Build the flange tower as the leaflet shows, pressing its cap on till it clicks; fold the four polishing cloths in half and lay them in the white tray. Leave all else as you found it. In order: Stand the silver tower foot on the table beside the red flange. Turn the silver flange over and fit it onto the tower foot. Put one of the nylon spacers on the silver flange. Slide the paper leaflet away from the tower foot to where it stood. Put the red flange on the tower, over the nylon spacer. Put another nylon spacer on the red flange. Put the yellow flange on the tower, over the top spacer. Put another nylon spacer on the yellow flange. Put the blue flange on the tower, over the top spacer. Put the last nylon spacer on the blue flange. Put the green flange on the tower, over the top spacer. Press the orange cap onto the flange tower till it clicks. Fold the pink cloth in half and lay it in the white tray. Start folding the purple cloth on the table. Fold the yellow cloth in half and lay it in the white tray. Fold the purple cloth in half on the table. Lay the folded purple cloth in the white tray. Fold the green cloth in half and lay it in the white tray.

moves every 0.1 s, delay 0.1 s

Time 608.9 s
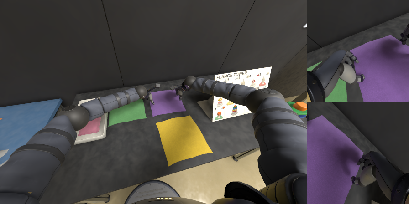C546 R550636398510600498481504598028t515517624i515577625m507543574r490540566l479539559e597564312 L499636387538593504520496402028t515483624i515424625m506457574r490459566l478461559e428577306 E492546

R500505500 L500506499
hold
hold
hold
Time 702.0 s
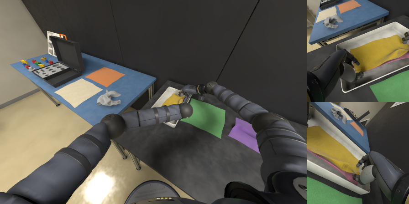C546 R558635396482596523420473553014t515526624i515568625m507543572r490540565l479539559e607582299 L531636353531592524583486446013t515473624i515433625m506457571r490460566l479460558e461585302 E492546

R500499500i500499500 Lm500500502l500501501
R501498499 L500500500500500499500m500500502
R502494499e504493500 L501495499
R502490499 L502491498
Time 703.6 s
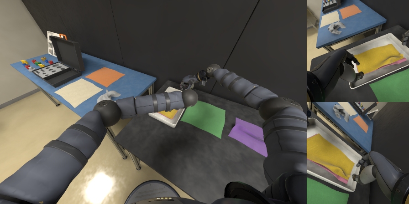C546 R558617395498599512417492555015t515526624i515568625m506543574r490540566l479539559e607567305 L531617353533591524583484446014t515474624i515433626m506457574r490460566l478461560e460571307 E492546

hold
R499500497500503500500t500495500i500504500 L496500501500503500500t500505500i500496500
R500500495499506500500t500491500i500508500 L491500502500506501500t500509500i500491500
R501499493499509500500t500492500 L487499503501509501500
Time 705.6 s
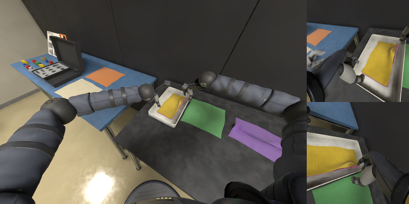C546 R557616376508600499477503597027t515517624i515576625m506543574r490540566l479539559e617561296 L507616364538592502523493403028t515483624i515424626m506457574r490460566l478461560e420567306 E492546

R497500493499506499500e498501502 L495500504501506500500
R499500496
R500500499499501500500 L499500501500501500500
L500499500
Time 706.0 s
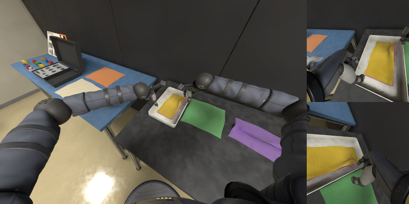C546 R556616372509600497487504599027t515517624i515576625m506543574r490540566l479539559e616561297 L505616366538593500513495401028t515483624i515424626m506457574r490460566l478461560e417567306 E492546

hold
hold
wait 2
L501501499
hold
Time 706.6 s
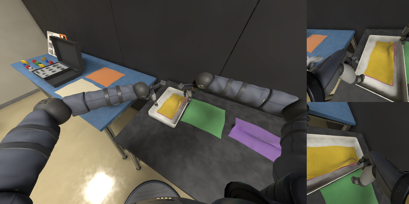C546 R556616372509600496487505599027t515517624i515576625m506543574r490540566l479539559e616561297 L505616366537593500513495401028t515483624i515424626m506457574r490460566l478461560e417567306 E492546

hold
hold
B500500498
B500500490
B500500479
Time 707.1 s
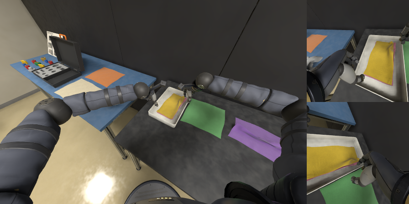C546 R556616372509600496487505599027t515517624i515576625m506543574r490540566l479539559e616561297 L505617366538593500513495401028t515483624i515424626m506457574r490460566l478461560e417567305 E492546

R502500499 B500500468
B500500458
L502499500 B500500449
B500500441
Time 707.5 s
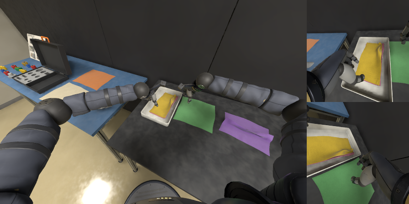C546 R556616372509600496487505599027t515517624i515576625m506543574r490540566l479539559e615561299 L505617366538593500513495401028t515483624i515424626m506457574r490460566l478461560e415567304 E492546

R501500499 B500500435
L501500499 B500500429
B500500425
B500500422
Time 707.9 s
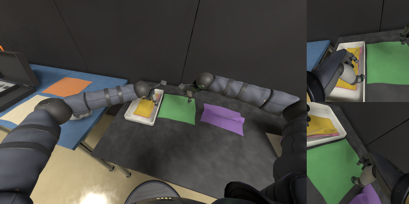C546 R556616372509600496487505599027t515517624i515576625m506543574r490540566l479539559e614561300 L506616365538593500513495401028t515483624i515424626m506457574r490460566l478461560e415567303 E492546

B500500421
B500500421
R500499500 B500500424
B500500427
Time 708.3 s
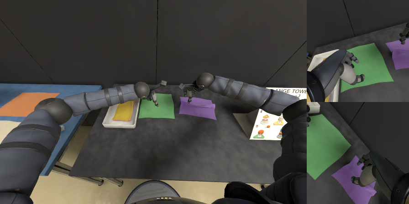C546 R556616372509600496487505599027t515517624i515576625m506543574r490540566l479539559e614561300 L506616365537593500513495401028t515483624i515424626m506457574r490460566l478461560e415567303 E492546

B500500432
B500500438
B500500446
B500500454
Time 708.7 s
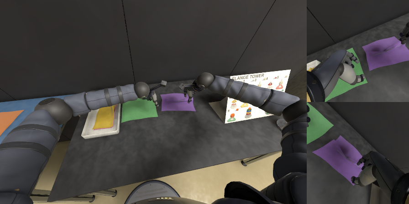C546 R556616372509600496487505599027t515517624i515576625m506543574r490540566l479539559e615561299 L505616365537593500513495401028t515483624i515424626m506457574r490460566l478461560e415567304 E492546

R498500500 L498500500 B500500463
B500500474
B500500485
R498499500 L498500500
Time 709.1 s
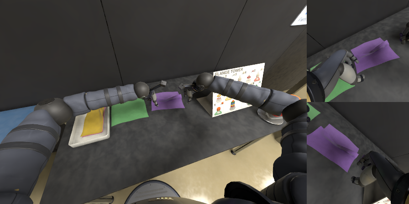C546 R556616372509600496487505599027t515517624i515576625m506543574r490540566l479539559e616561297 L505616366537593500513495401028t515483624i515424626m506457574r490460566l478461560e416567305 E492546

hold
hold
hold
R500500500
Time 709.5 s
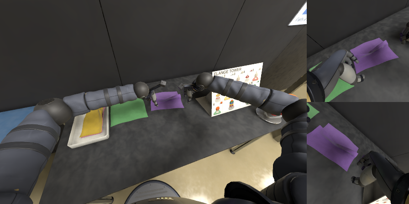C546 R556616372509600496487505599027t515517624i515576625m506543574r490540566l479539559e616561297 L505617366537593500513495401028t515483624i515424626m506457574r490460566l478461560e417567306 E492546

hold
hold
R498507500 L498507501
R497515500 L497515501
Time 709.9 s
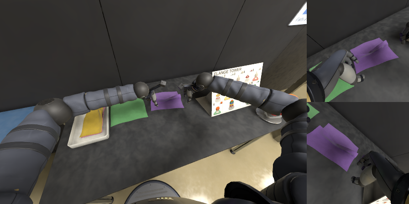C546 R556616372509600496487505599027t515517624i515576625m506543574r490540566l479539559e616561297 L505617366538593500513495401028t515483624i515424626m506457574r490460566l478461560e417567306 E492546

R497524501500499500500 L496523502500499500500
R496529501501498500500 L495528503501498500500
R495531501 L494530503
R495529501501499500500 L495528503e500513496
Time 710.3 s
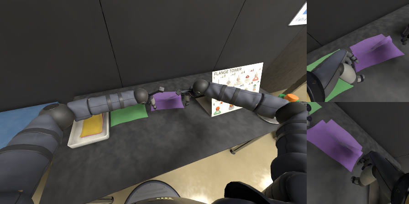C546 R554627373509600497485505599027t515517624i515576625m506543574r490540566l479539559e615565298 L503628367537593501514495401028t515483624i515424626m506457574r490460566l478461560e417572304 E492546

R497522500 L496522502500499500500e502509498
R499516500 L498516501e502508498
R500512500 L500512500e502506499
R500510499 L500510499
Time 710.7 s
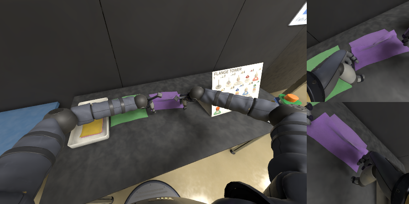C546 R553637373509600497485504599027t515517624i515576625m506543574r490540566l479539559e613569298 L502636368537593501515495401028t515483624i515424626m506457574r490460566l478461560e417577303 E492546

R500508500 L500507500
R500505500 L500505500
hold
hold
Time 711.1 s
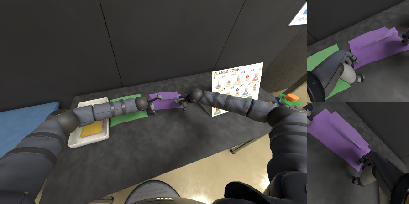C546 R553639373509600497485504599027t515517624i515576625m506543574r490540566l479539559e612571298 L502639368537593501515495401028t515483624i515424626m506457574r490460566l478461560e418579303 E492546

R500500500
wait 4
R500500499 L500501500
R500501500
R500501500 L500501500
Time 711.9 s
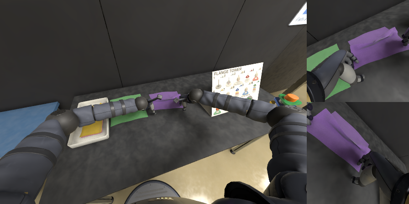C546 R553639373509600497485504599027t515517624i515576625m506543574r490540566l479539559e612571299 L502639368537593501515495401028t515483624i515424626m506457574r490460566l478461560e418579303 E492546

L500501500
hold
R500501500 L500501500
hold
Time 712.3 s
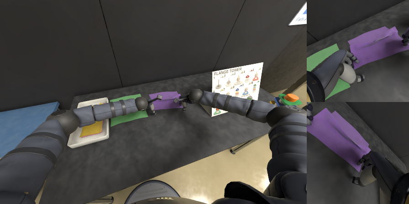C546 R553640373509600497485504599027t515517624i515576625m506543574r490540566l479539559e612571299 L502640368537593501515495401028t515483624i515424626m506457574r490460566l478461560e418579303 E492546

R500500498 L500501497
R502501494 L502502493
R503501492 L503502490
R503501491 L504502488
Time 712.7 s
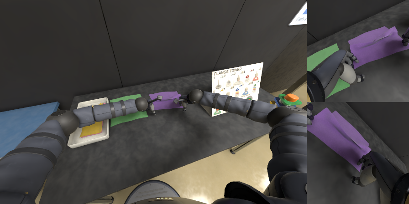C546 R553640372509600498485504599027t515517624i515577625m506543574r490540566l479539559e613571298 L502640367537593502515496401029t515483624i515421626m506457574r490460566l478461560e418579302 E492546

R503501491 L503502489i500503499
R503501491 L504502489i500504499
R503502491 L504503488
R503502491i500498500 L504503488i500504500
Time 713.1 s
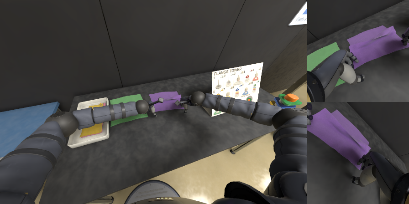C546 R555640368509600498485504599028t515517624i515578625m506543574r490540566l479539559e615571295 L503640362537593502515496401029t515483624i515422625m506457574r490460566l478461560e417581302 E492546

R503502491 L504503488
R503502491i500496500 L504503488i500505500
R503502491 L504503488i500506500
R504502491i501495500 L504504488
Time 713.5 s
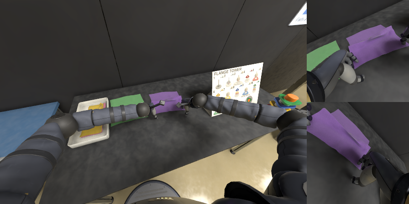C546 R556640365509600498485503599029t515517624i514579625m506543574r490540566l479539559e617571293 L505640358537593503515497401029t515483624i515421625m506457574r490460566l478461560e417582301 E492546

R504502490i501494500 L504504488i500506500
R503502490 L504504487i500507500
R503502491 L504504487
R503502491i501495500 L504503487i500508499
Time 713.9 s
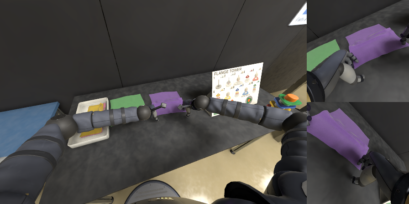C546 R557640361509600498485503599028t515517624i515577626m506543574r490540566l479539559e619570291 L506640354537593503515497401029t515483624i515422626m506457574r490460566l478461560e416583301 E492546

R503502491 L504503488i500508499
R503502490 L504503488
R503502492i500495499 L503503490
Li500504500
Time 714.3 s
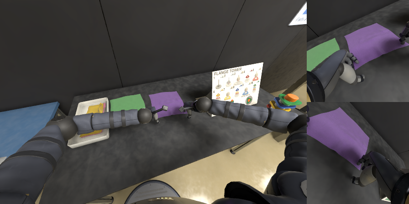C546 R558640357509600498485503599028t515517624i515576626m506543574r490540566l479539559e621570288 L507640349537593503515497401027t515483624i515425625m506457574r490460566l478461560e416584300 E492546

hold
hold
Ri500498500 Li500503499
R500499499i500499500 L501501498
R500495499 L501497498i500502500
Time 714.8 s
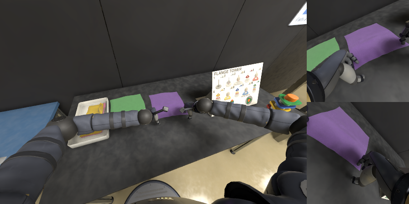C546 R558640357509600498485503599026t515517624i515574625m506543574r490540566l479539559e622570288 L508640348537593502515496401027t515483624i515425625m506457574r490460566l478461560e416585300 E492546

R500491502i500499500 L500492501
R499487505i500502500 L499488505i500498500
R497489513 L497489512i500497500
R495494523501499500500 L496494522501499500500e502491504
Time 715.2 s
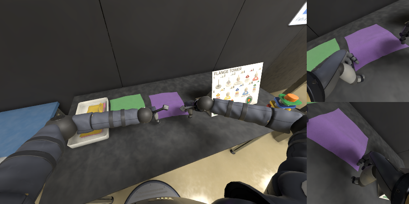C546 R558637357509600497485504599026t515517624i515574625m506543574r490540566l479539559e622568288 L508637349537593502515496401026t515483624i515427625m506457574r490460566l478461560e416583300 E492546

R495498530 L495498530e504492504
R495499533 L494500532e505494504
R494500533 L494499531e506495504
R494499532501499500500 L494499531501499500500e508496504
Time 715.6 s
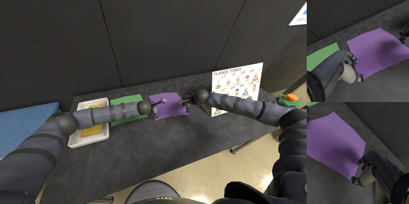C546 R556636369509600498484504599027t515517624i515576625m506543574r490540566l479539559e617569294 L506636360537593502516496401027t515483624i515424625m506457574r490460566l478461560e418580302 E492546

R494498531 L494499531e509496504
R495499531501499500500 L495499531e511495505
R496501528 L495501527501499500500
R497503520 L496503519
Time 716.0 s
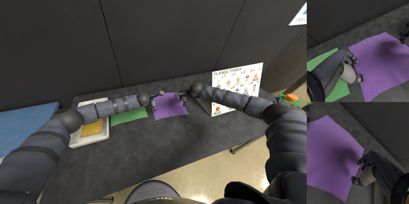C546 R554635383509600499483503598027t515517624i515576625m506543574r490540566l479539559e609571302 L503636374537593503517497401027t515483624i515424625m506457574r490460566l478461560e422578304 E492546

R498506511501500500500 L498506510
R499508504 L499508503
R500508500 L500508500
R500506499 L500507500
